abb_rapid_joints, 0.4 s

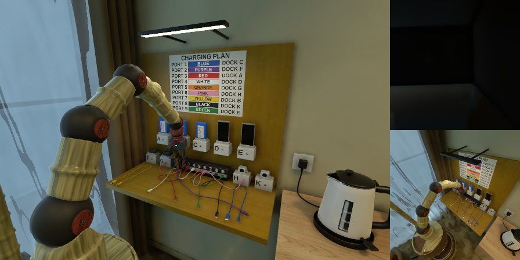R joints -6 26 23 79 -2 42 8, 726 71 50, 17 0 -99, -1 -100 0, 25. Torso joints 98. Base. Camera -181 -457 552, 87 42 -26, 43 -90 0
MoveAbsJ [-6.2,25.9,22.8,78.9,-1.6,42.3,8.2], vmax, fine, tool0;
g_MoveTo 24.8;
Set_torso [98.2];
Set_base [0.0,0.0,0.0];

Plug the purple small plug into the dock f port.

MoveAbsJ [-6.2,24.3,22.5,79.7,-1.6,43.3,8.2], vmax, fine, tool0;
g_MoveTo 23.8;
